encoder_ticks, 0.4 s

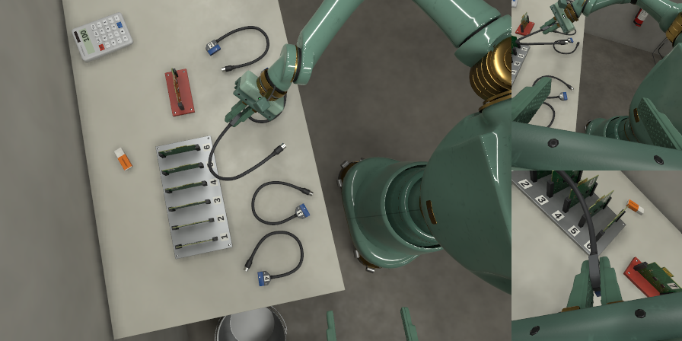R joints 91 70 -97 110 62 -40 -172, 587 -316 119, 73 24 -65, 65 -55 52, 10. L joints 77 46 -36 103 -85 102 -62, 433 126 357, -17 -86 -47, -98 13 12, 110. Torso joints 311. Camera 579 -63 1028, -2 -13 -99, -98 20 -1
3079,2846,947,3294,2754,1598,91,10,2920,2566,1634,3223,1086,3204,1341,110,311

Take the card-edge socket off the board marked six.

3413,2767,466,3275,2677,1770,79,0,2912,2567,1632,3223,1085,3201,1336,110,314
